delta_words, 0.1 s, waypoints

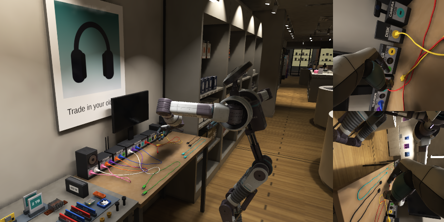R 422 697 2186, -74 66 -8, 0 -12 -99, 16, tips 21 33 153, 23 84 155, 9 54 92. L -68 759 2038, -59 74 -32, 58 12 -80, 15, tips 21 -33 153, 23 -83 155, 9 -55 93. Base. Camera 835, 0 24 97, 100 -1 0

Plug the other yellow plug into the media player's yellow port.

R left 1 tipaway 0 open 1t500500500i500500500m500500500 L left 1 down 25 away 1 tipnear 2 cw 3 tipleft 4 open 1t500501500i500500500m500500500 B500500500
